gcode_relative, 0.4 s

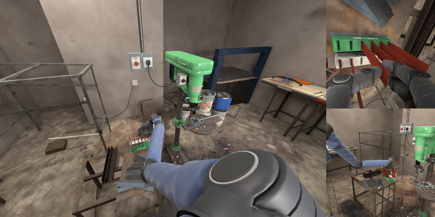R 911 -562 204, 41 31 -86, 29 85 45, 0, tips 0 -9 175, 15 11 179, -15 12 179. Base. Head -45 32. Camera 121 -70 1084, 60 -60 -53, -71 -71 0

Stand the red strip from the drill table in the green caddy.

G91 G1 X0.0 Y0.0 Z0.0 A0.0 B0.0 C0.0 S7.2
M100 (thumb) 0.0 -12.2 2.8
M100 (index) 0.0 14.1 2.9
M100 (middle) 0.0 14.1 2.9
